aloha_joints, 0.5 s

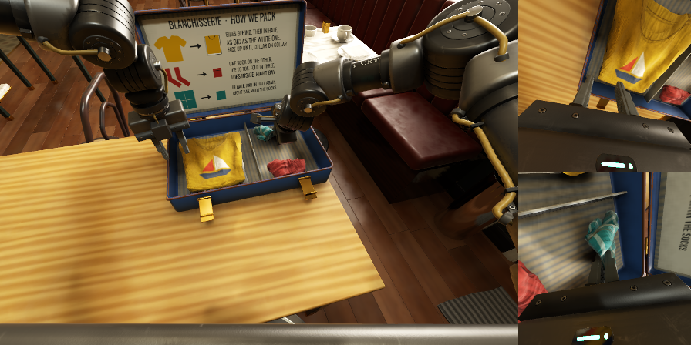R joints 103 8 -125 89 -43 -22 -114, 677 -56 68, 60 14 -79, 77 19 61, 3. L joints 120 28 -121 109 -63 20 11, 507 209 153, 0 -5 -100, 36 -93 5, 40. Torso joints 647. Base. Head 0 52. Camera 125 0 556, 61 0 -79, 0 -100 0
[2.097, 0.489, -2.119, 1.911, -1.097, 0.349, 0.187, 0.36, 1.797, 0.134, -2.176, 1.547, -0.747, -0.376, -1.985, 0.03, 0.647, 0.000, 0.000, 0.000, 0.001, 0.909]

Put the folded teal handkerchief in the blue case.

[2.097, 0.489, -2.119, 1.911, -1.097, 0.349, 0.187, 0.36, 1.786, 0.146, -2.179, 1.562, -0.777, -0.330, -1.973, 0.05, 0.647, 0.000, 0.000, 0.000, 0.002, 0.909]
